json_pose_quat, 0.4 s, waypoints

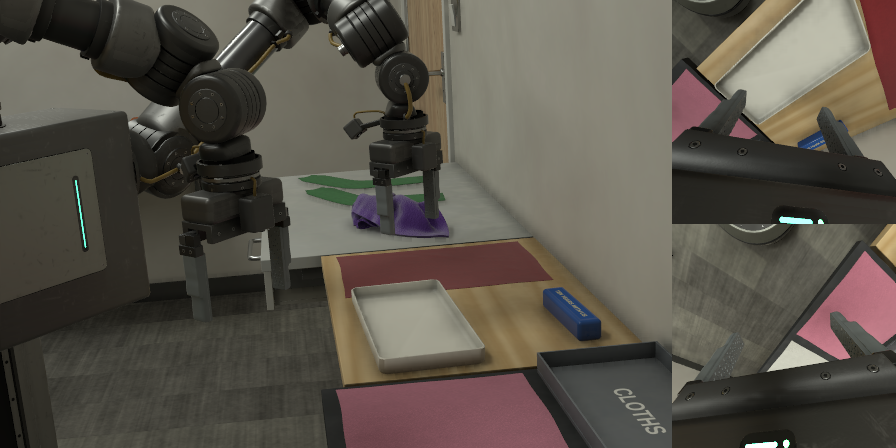R 452 59 203, 0 0 -100, 0 100 0, 110. L 375 474 181, 0 1 -100, 7 100 1, 90. Base. Camera 1196 -618 532, -64 73 -25, 76 65 -7
{"right": {"position": [0.452, 0.059, 0.203], "rotation": [0.001, 0.000, 1.000, 0.000], "gripper": 0.110}, "left": {"position": [0.375, 0.474, 0.181], "rotation": [0.001, 0.035, 0.999, 0.004], "gripper": 0.090}, "base": [0.000, 0.000, 0.000]}

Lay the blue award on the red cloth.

{"right": {"position": [0.453, 0.059, 0.202], "rotation": [0.000, 0.000, 1.000, 0.000]}, "left": {"position": [0.485, 0.576, 0.116], "rotation": [0.014, 0.256, 0.966, 0.036], "gripper": 0.070}}
